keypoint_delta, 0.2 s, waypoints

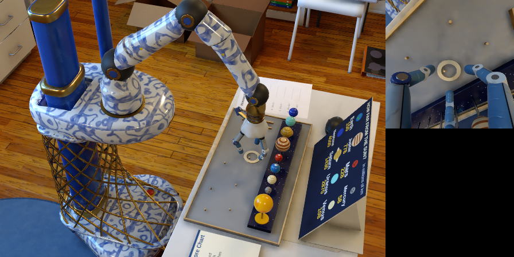R 175 1326 1278, 0 100 1, 100 0 9, 66, tips 0 -41 147, 35 20 147, -36 21 147. Camera 1378, -2 69 72, 100 3 0

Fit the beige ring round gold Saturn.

R500510501495500499504500499t500500500i500500500m499500500
